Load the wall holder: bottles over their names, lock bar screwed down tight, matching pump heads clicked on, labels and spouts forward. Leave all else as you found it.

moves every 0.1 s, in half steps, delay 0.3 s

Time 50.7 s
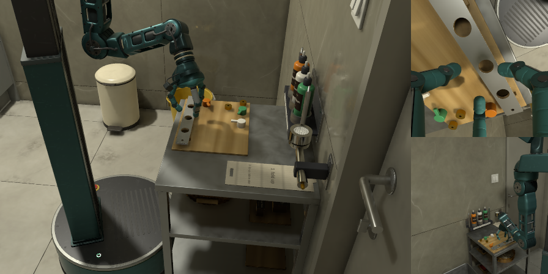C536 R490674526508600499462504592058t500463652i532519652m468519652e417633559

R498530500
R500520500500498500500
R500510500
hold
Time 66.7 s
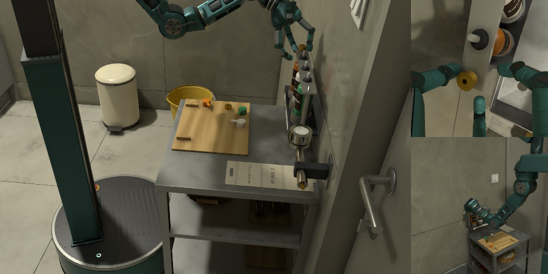C536 R575636550542588478422548540058t500463652i532518652m468519653e476618563

R475500494
R478500496
R480500500t500504500
R480500504t500505499
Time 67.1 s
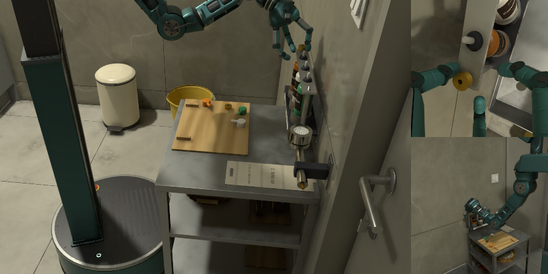C536 R572636549542588478422547540059t500460653i532518652m468519653e474619562

R481500510t500506499
R485500513t500507499
R490500517
R492500521t500506499
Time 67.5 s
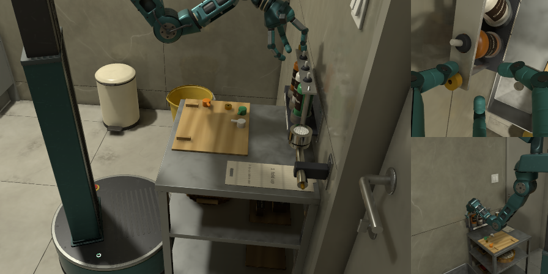C536 R568636549541588478422547541060t500459653i532518652m468519653e471621562

R496502524
R500502526
R506502526t500501499
R510504521t500498500
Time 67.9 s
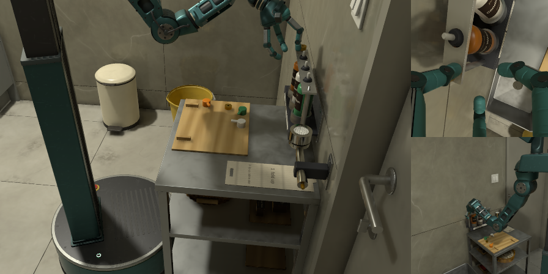C536 R566636551541588478422547541056t500465652i532518652m468519653e470622563

R511502515t500496501
R513498509
R514498505t500496501
R518498504t500494501
